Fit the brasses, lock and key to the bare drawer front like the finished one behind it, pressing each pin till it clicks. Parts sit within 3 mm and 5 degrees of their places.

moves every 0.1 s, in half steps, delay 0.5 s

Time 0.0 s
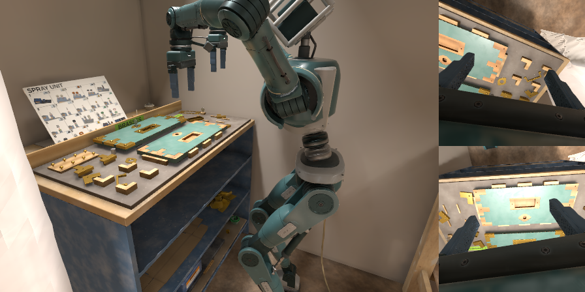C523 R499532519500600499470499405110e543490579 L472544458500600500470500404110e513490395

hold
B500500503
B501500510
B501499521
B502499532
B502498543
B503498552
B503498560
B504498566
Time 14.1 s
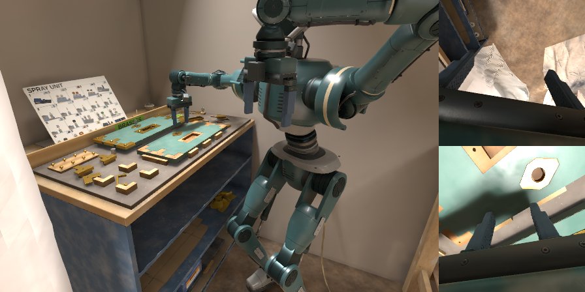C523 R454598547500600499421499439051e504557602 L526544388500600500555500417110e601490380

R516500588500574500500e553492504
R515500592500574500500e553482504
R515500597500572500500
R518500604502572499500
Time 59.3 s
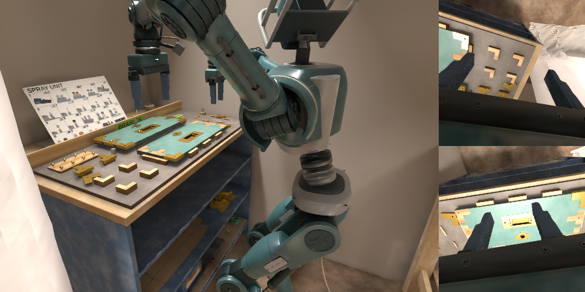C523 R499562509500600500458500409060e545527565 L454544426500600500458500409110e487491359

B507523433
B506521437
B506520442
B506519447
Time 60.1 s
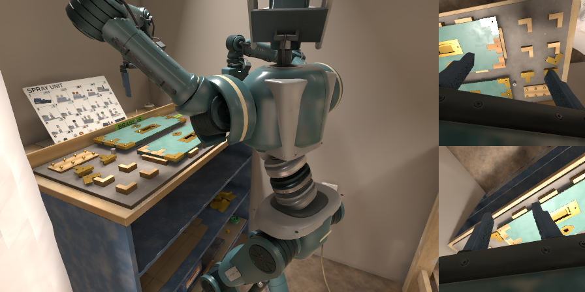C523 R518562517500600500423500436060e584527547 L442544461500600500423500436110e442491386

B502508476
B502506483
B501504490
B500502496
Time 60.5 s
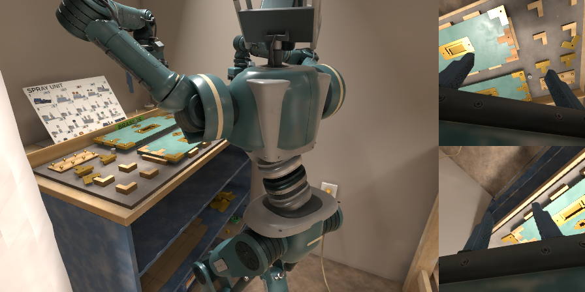C523 R524562517500600500415500448060e594527537 L441544474500600500415500448110e430491399

hold
hold
hold
E502500
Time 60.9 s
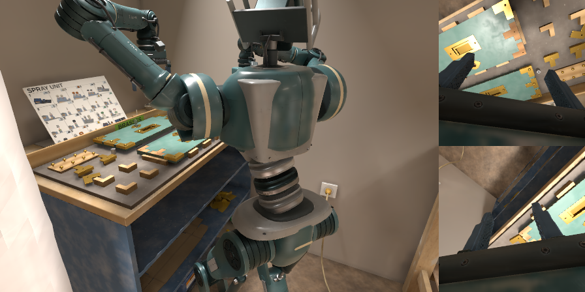C523 R528562517500600500411500455060e599527532 L442544480500600500411500454110e425491406

E515500
E540500
E573500
E606500
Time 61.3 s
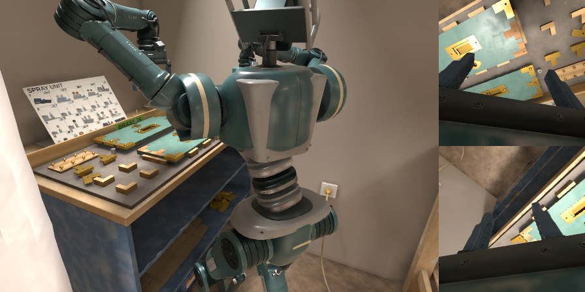C523 R528562517500600500411500455060e599527531 L442544480500600500411500455110e425491407

E632500
E649500
E655500
E650500
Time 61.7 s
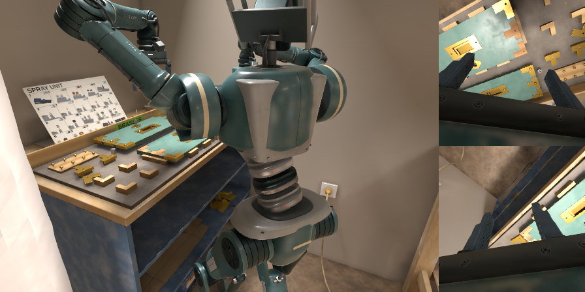C523 R528562517500600500411500455060e599527531 L442544480500600500411500455110e425491407

E635500
E611500
E578500
hold
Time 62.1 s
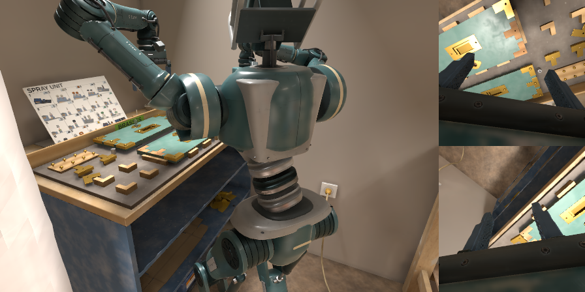C523 R528562517500600500411500455060e599527531 L442544480500600500411500455110e425491407

hold
hold
hold
hold
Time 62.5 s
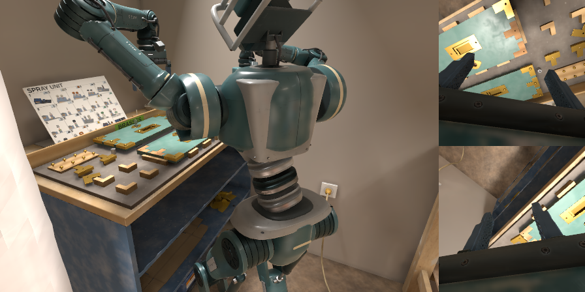C523 R528562517500600500411500455060e599527531 L442544480500600500411500455110e425491407

hold
hold
hold
L497500500500498500500
L492498497500494500500
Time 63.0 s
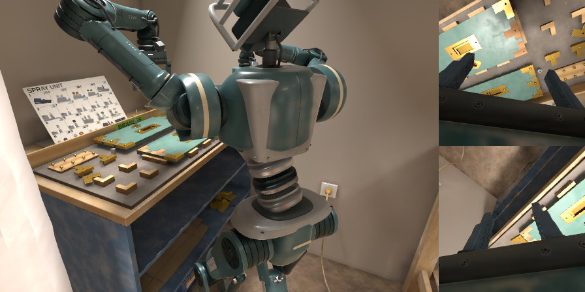C523 R528562517500600500411500455060e599527531 L442544480500600500411500455110e425491407

L485496492501488501500
L478494488504482502500
L472494485504476502500e501500472
L467494481504470502500e504498469
L463492477504466502500e503502465
L457492471506462500500e500506459
L453494467507456499500e499508455
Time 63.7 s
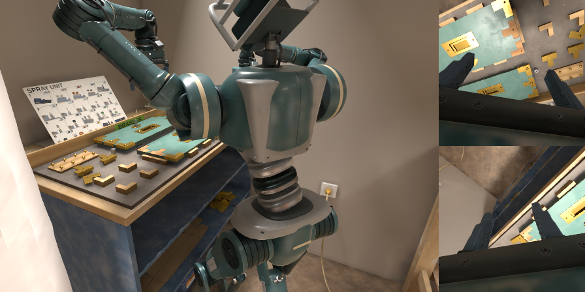C523 R528562517500600500411500455060e599527531 L439543479500600501414500450110e424491406

L451496464506452497500e499510452
L451498461507448496500e501516450
L450500457509444495500e500520446
L451504452507442493500e500524443
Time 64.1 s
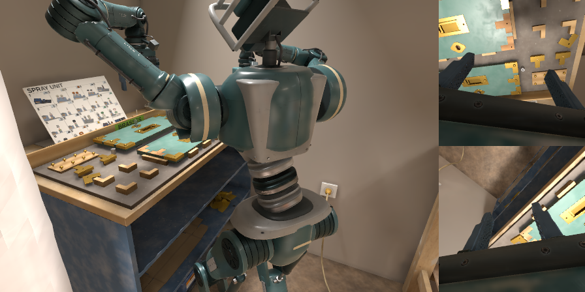C523 R528562517500600500411500455060e599527531 L432542475499600504427502431110e425491399

L453510451508440490500e498530445
L456516451508438488500e498536445
L458522451508438485500
L464528454508436482500
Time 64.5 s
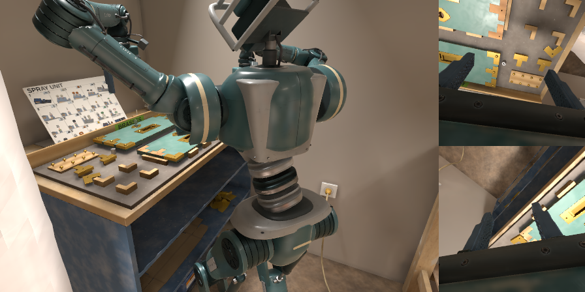C523 R528563517500600500411500455060e599527531 L422541467499600509457508410110e424494389

L468534459505436479500e494550454
L475540466505438476500e490554463
L481546474504440475500e489560467
L490552480501442472500e487562474
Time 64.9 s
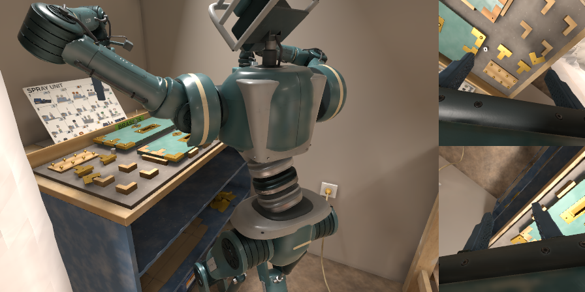C523 R528562517500600500411500455060e599527531 L412544457502599516502516401110e424500377

L498554489500444470500e485562484
L503554500497446470500e483562491
L511554509494450470500e479562503
L515554516491452470500e478558509
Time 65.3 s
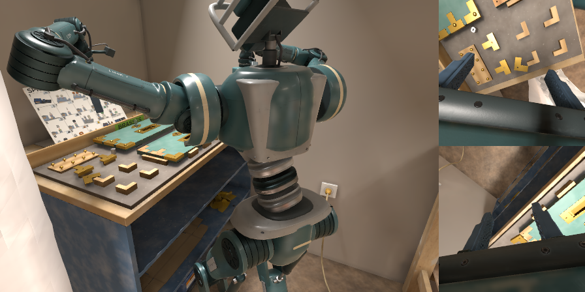C523 R528562517500600500411500455060e599527531 L405553448510597524553515417110e422515365

L522550524489456470500e477556516
L527546530486458472500e475552526
L530542535484460477500e474544531
L531536537483462478500e476536533
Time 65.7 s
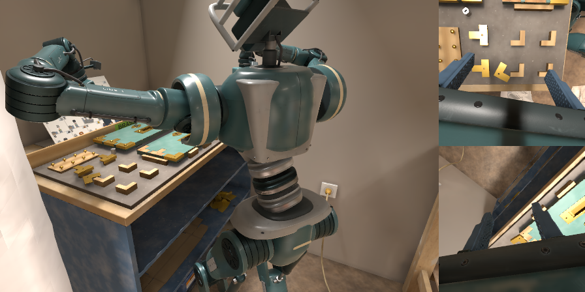C523 R528562517500600500411500455060e599527531 L405563447520594529581501441110e420525362

L531528540480462481500e476528539
L528522540477462483500
L528518540475462488500
L525514537476462492500e479510546
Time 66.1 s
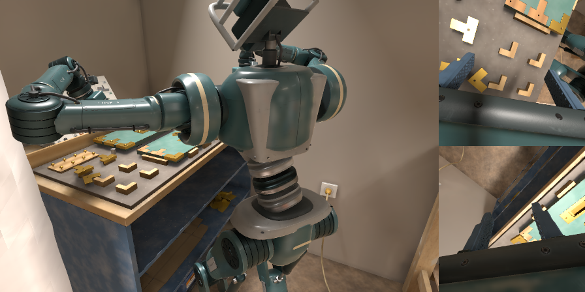C523 R528562517500600500411500455060e599527531 L409573453531591529593478470110e415537366

L523510534476462497500
Re499498499 L520508531476464500500e485484543
Re499500499 L517506528476464503500e488474541
L513500526476460506500e491464543
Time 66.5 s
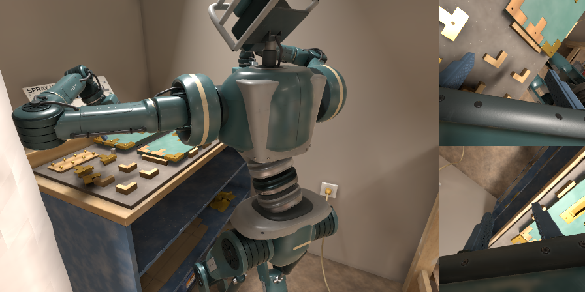C523 R528562517500600500411500455060e599527531 L416579462536591523592462506110e408544377

L509496524474456510500e491464546
L505494520478460512500e495462539
L499496514481464512500e497466530
L495494510485466513500e499472525
